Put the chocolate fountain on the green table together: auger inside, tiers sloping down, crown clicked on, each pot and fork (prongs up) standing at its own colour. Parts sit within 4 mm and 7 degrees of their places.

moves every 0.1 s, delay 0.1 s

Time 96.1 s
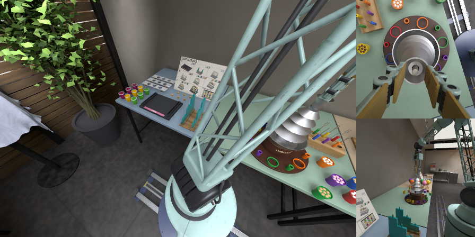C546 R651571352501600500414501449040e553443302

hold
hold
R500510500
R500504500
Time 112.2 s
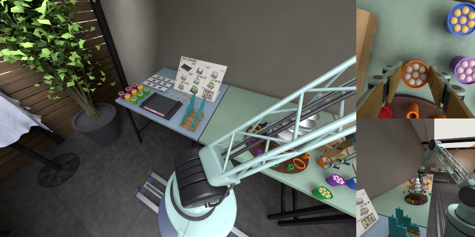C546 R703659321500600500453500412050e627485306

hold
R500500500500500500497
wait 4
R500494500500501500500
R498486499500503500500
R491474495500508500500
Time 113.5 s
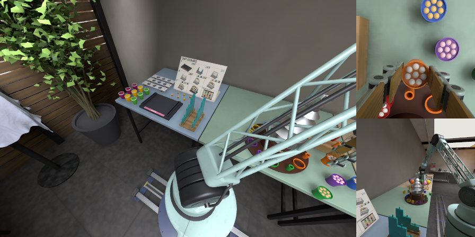C546 R694645318501600500436501423050e617475302

R451490498500517501500
R453502505499516502500
R456510508499515502500
R468516509500513502500
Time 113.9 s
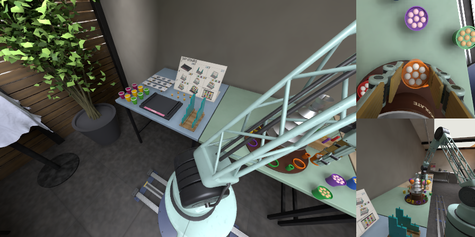C546 R672643318502600500418502443050e601464302

R479517506500511502500
R490514504500507502500
R496510502500504502500
hold
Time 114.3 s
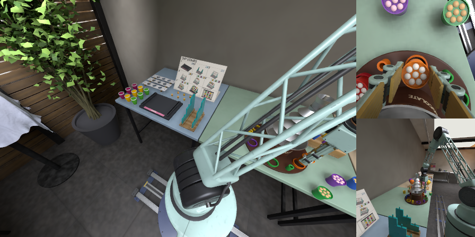C546 R666648320501600499412501453050e602465304

hold
hold
R500505500
R500510500
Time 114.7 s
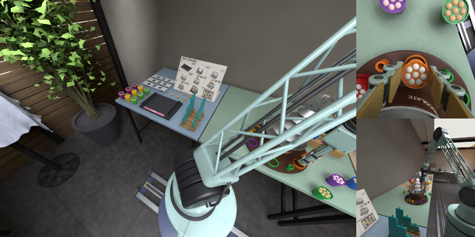C546 R666649320500600500412500453050e603466304

R500512500
R500509500
R500508500
R500508500
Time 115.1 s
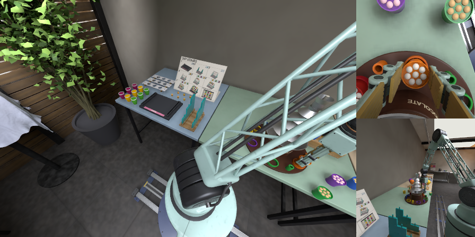C546 R666654320500600500412500453050e607468305

R500505500
hold
hold
R500500500500500500518
R499500500
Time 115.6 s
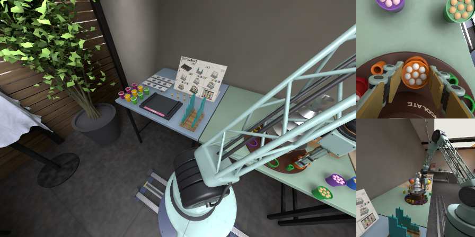C546 R666655320500600500412500453050e608469306

hold
hold
hold
hold
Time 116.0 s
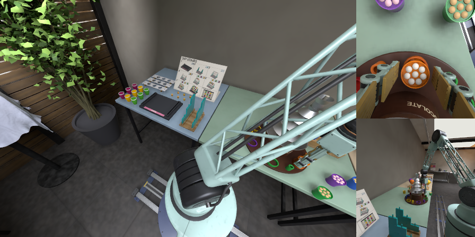C546 R666655320500600500412500453068e608469306

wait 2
R500493500
R500486499500501500500
R501480495500505500500
R501481489500509500500
R501483476500513500500
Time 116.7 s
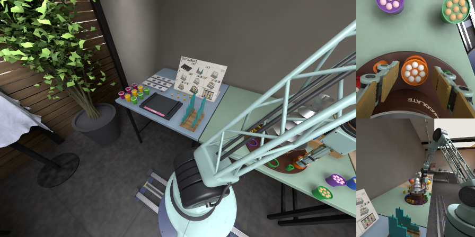C546 R666649319500600500410500457068e603465303

R502487463500516500500
R503493453500518500500
R502497449500518500500
R502502450499517501500
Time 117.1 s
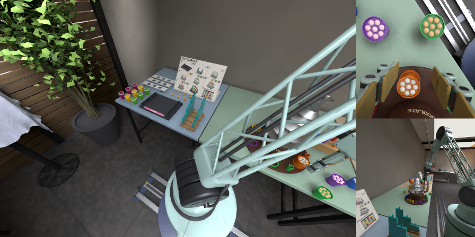C546 R667645306501600501403501476068e601463295

R502505454498515501500
R502508466498513500500
R501510477498511500500
R501510489498507500500
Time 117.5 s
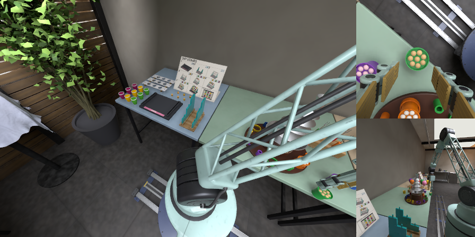C546 R668646287500600501400500499068e603463285

R501508495498504500500
hold
hold
hold
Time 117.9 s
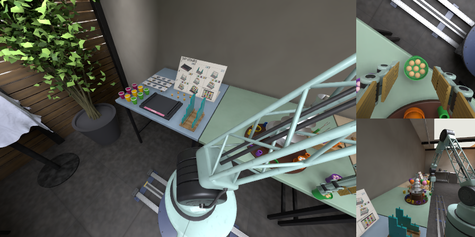C546 R668649284500600500400500506068e605465283

R499506500
R498512499
R499518499
R500520499
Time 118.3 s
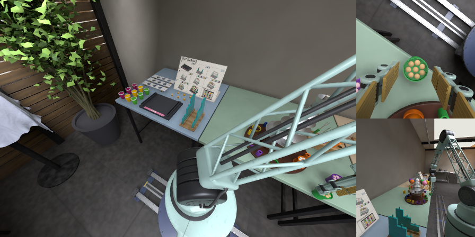C546 R668652284500600500400500506068e608467283

R500517500
R500511500
hold
R500501500
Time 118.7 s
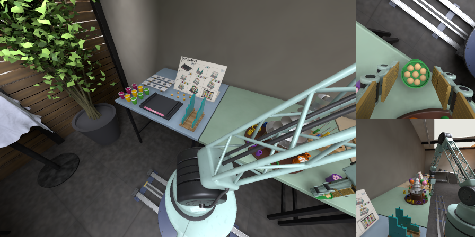C546 R668658284500600500400500506068e612470283

hold
R500500500500500500480
hold
hold
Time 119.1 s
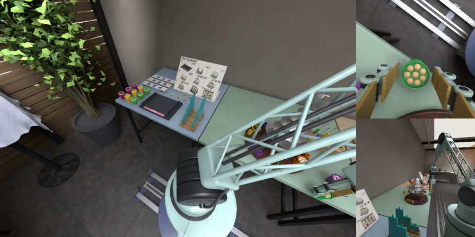C546 R668658284500600500400500506065e612470283

hold
hold
hold
hold
R500500500500500500497
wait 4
R499493501500502500500
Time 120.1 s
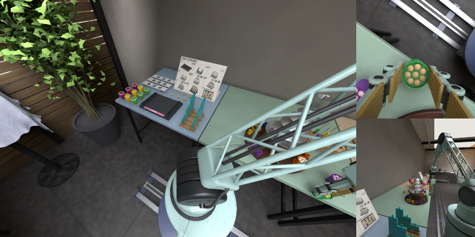C546 R668658284500600500400500506050e612470283

R497485503500504500500
R489474510500507500500
R481469518500510500500
R473467527500511500500
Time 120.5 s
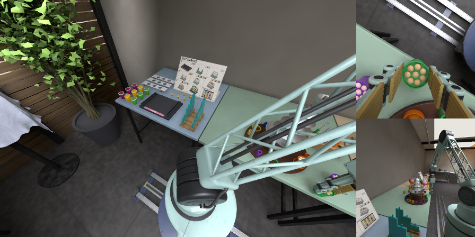C546 R665651286500600500401500514050e607466284

R468471531500512500500
R466477535500512501500
R464482537501513501500
R464490539501513502500
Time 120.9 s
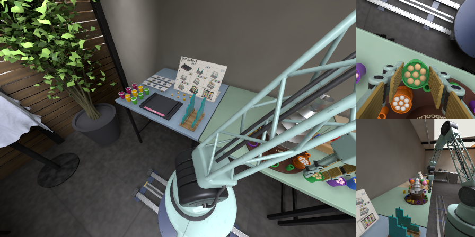C546 R650639301501600499406502533050e586455293

R463498539501513502500
R467508538502512502500
R469515535502511501500
R477520527502510501500
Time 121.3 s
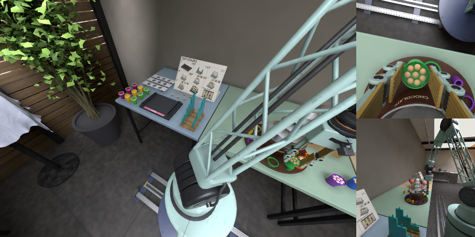C546 R637640315501600498412502548050e581452300

R484522519502508502500
R492519510502506502500
R497513505
R499506501501502501500
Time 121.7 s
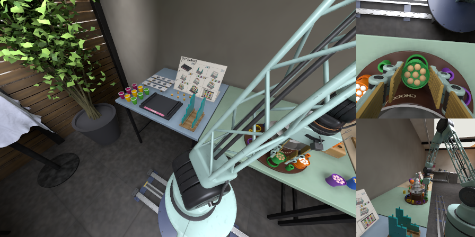C546 R631648322501600499418501557050e584455307

hold
R500500500501500500500
hold
hold
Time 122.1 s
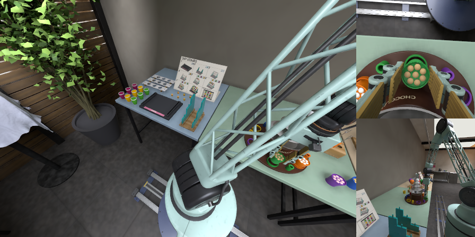C546 R631649322500600500418500558050e586456307

R500505501
R500510501
R500512500
R499510500
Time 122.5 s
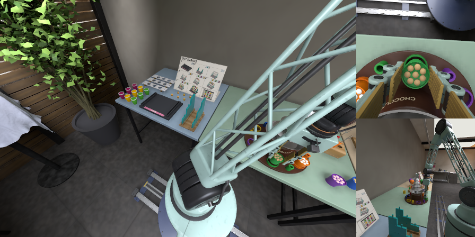C546 R631652322500600500418500558050e590458308

R500509500
R500508500
hold
hold
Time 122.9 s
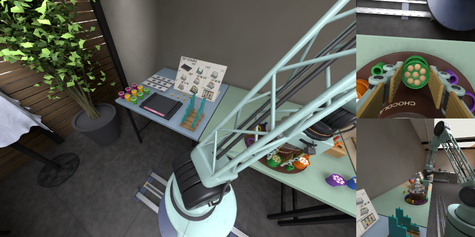C546 R631655322500600500418500558050e592460309

hold
R500501500
R500500500500500500518
hold
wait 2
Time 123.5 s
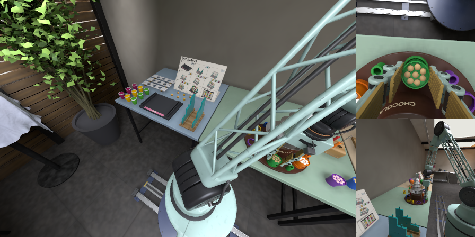C546 R631655322500600500418500558053e593460309

hold
hold
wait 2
R500493500
R500485499
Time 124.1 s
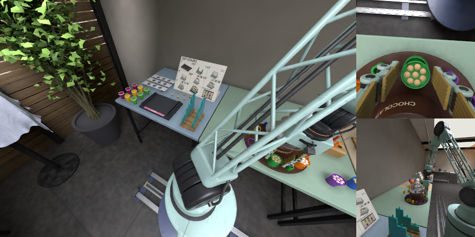C546 R631655322500600500418500558068e592460309

R503474493500503500500
R508469486500506500500
R517467475500508501500
R526471468500509501500
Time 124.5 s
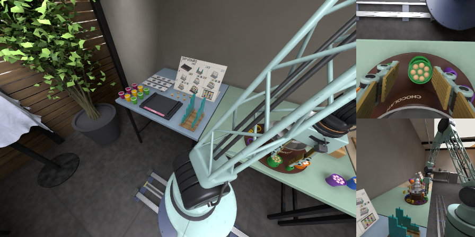C546 R634644318500600500421500562068e584455304

R536478467499510501500
R542484470499510500500
R548493476498509500500
R551498480498509499500
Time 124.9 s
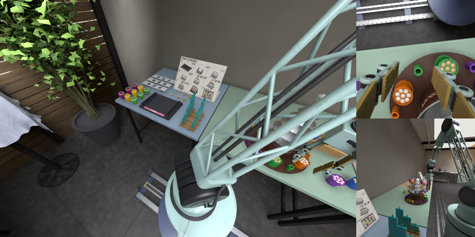C546 R649635306499600501431498572068e582453294

R554504487498509499500
R554507489499509499500
R554511492499509498500
R554514493499509498500
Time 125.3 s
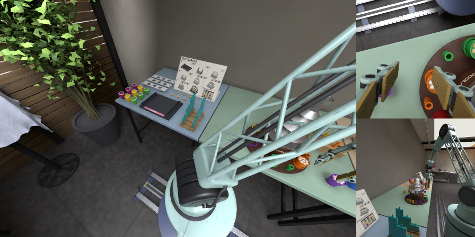C546 R670636300498600501440498580068e596459291

R551516495499508498500
R548519495499508498500
R538520497499507497500
R527520498500506497500
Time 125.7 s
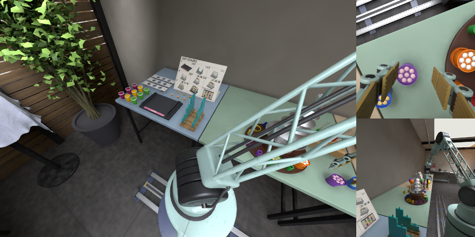C546 R692644298498600500451499587068e615472291

R515516499500505497500
R507512499500503498500
hold
R500502500
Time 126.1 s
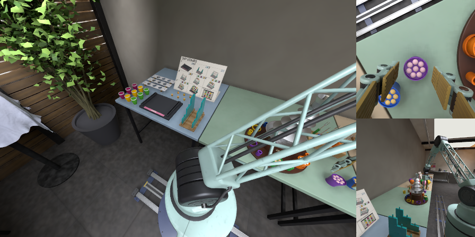C546 R696649297499600500456499590068e619476291

hold
hold
R500506500
R499512500
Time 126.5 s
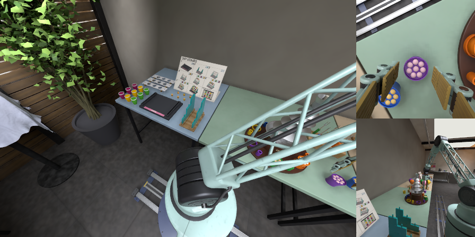C546 R696650298500600500456500590068e620476291

R499519500
R500520500
R500517500
R500510500
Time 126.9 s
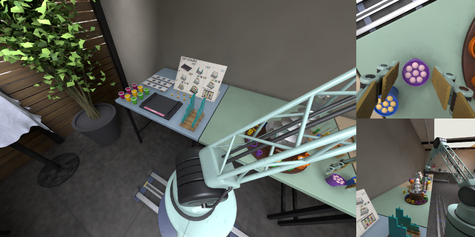C546 R696658298499600500456500590068e624480291

R500504500
hold
hold
R500500500500500500480
hold
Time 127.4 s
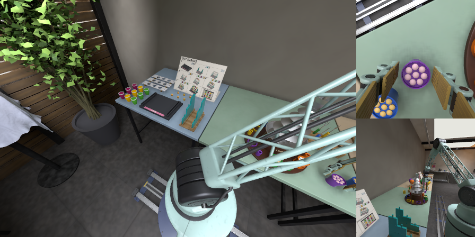C546 R696659298500600500456500590068e625480291

hold
hold
hold
hold
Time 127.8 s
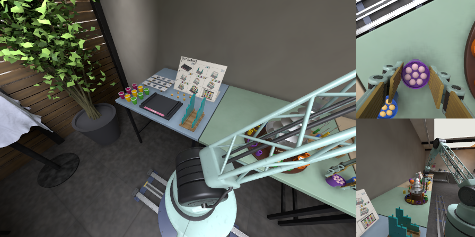C546 R696659298500600500456500590050e625481291

R499492500500501500497
R495483500500502500500
R482473499500504500500
R469470498500506500500
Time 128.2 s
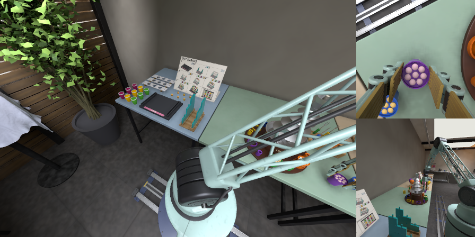C546 R693653297500600500458500591050e619476291

R457470498500507500500
R451474499500507500500
R447477501500507501500
R445480504500506502500
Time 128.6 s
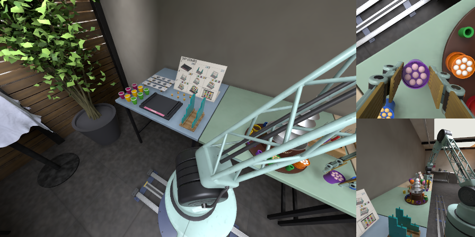C546 R674641297502600500468500595050e602463290

R445483508500506503500
R445485511500506502500
R446488514500507502500
R445490517500507503500
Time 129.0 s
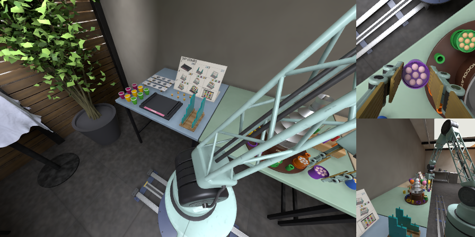C546 R654636300502600500475500597050e588455291

R447493521500507503500
R448495525500506503500
R451498530500506502500
R454501534501507502500
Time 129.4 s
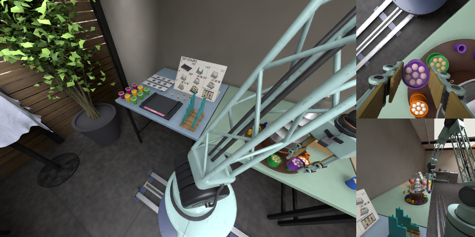C546 R630633311502600499486501599050e569447296

R460503541501507503500
R468506546502507503500
R478509552502507503500
R487512554502507502500
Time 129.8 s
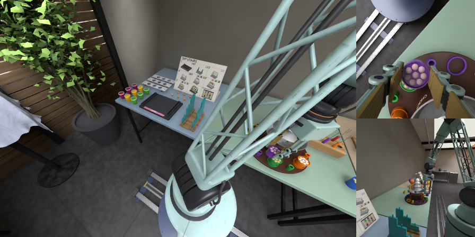C546 R616635330501600498497502600050e564447306

R496517555502507502500
R500521550503506502500
R503524539503505502500
R504524528503504501500
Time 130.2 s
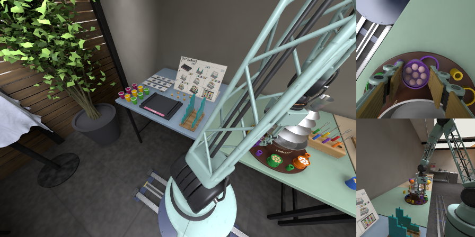C546 R615643349500600497506503600050e571453321

R504519516503503500500
R502513507503502500500
R501507502
hold
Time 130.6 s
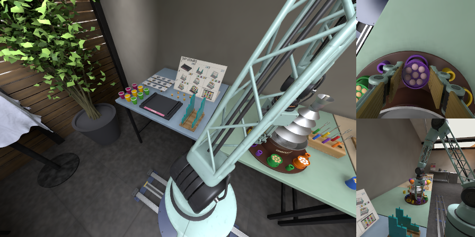C546 R616649353500600499509501600050e576456326

R500500501501500500500
hold
hold
hold
R501505500
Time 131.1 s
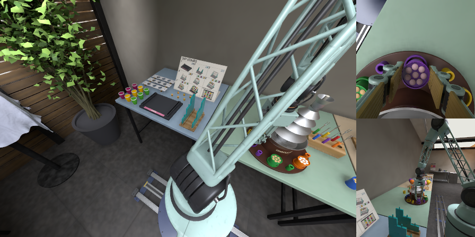C546 R616649354500600500509500600050e577457326

R501509500
R501512501
R500510500
R500509500
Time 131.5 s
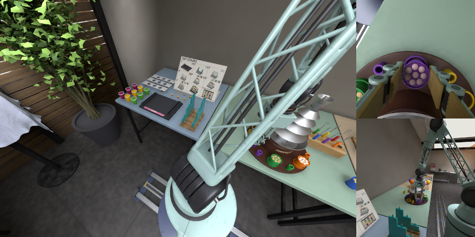C546 R616653354500600500509500600050e580458328

R500507500
R500505500
hold
hold
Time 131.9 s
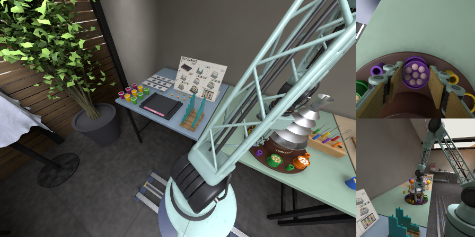C546 R616655354500600500509500600050e583460330

R500500500500500500518
hold
hold
hold
hold
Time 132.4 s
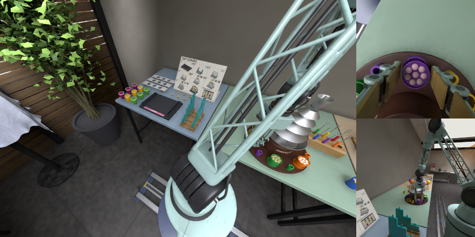C546 R616655354500600500509500600068e583460330

hold
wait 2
R500492500
R499483499500501500500
R494470494500504500500
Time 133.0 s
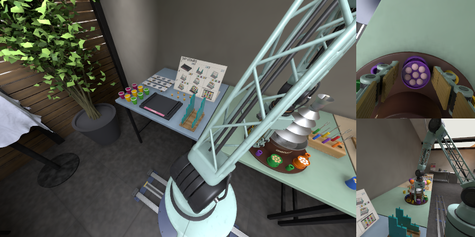C546 R616653354500600500509500600068e580458328

R491463487500507500500
R487459476500509500500
R487461467500510501500
R492465459499511501500
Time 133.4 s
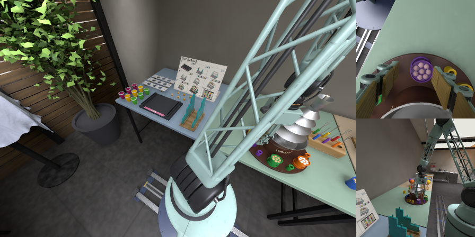C546 R612638347501600501519499598068e563448313

R502470455499511501500
R515477454498511501500
R525482455498511501500
R534489459497511501500
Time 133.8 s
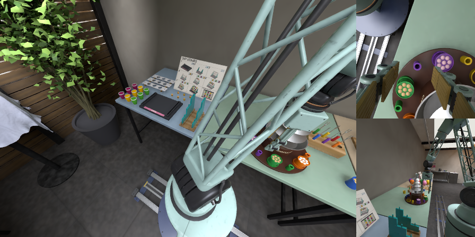C546 R613627331500600502533498595068e555444301

R541493462497511500500
R546498467497511500500
R549502471497511500500
R552505476497510499500
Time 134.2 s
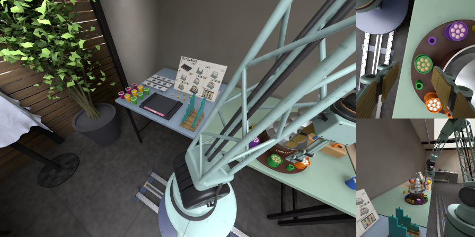C546 R629623315499600503547498588068e561445295

R554507479497510498500
R554509482497509498500
R555512485498509498500
R555513487499510498500
